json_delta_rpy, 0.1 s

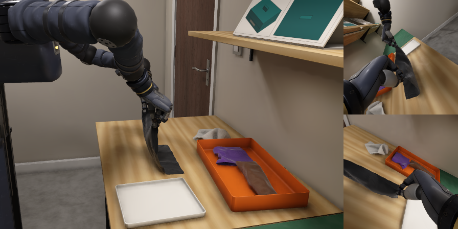R 438 -128 174, -9 25 -96, 100 3 -9, 0, tips 11 43 125, 17 52 126, 7 45 63, -10 42 56, -22 42 51. L 431 104 154, 2 -31 -95, -3 95 -31, 0, tips 10 -42 124, 18 -49 125, 6 -45 62, -10 -43 56, -22 -42 51. Base. Camera 264 -1173 520, 20 94 -28, 98 -20 2

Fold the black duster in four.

{"right": {"position": {"x": -4.1, "y": 0.2, "z": -4.7}}, "left": {"position": {"x": -4.3, "y": -0.2, "z": -5.2}}}
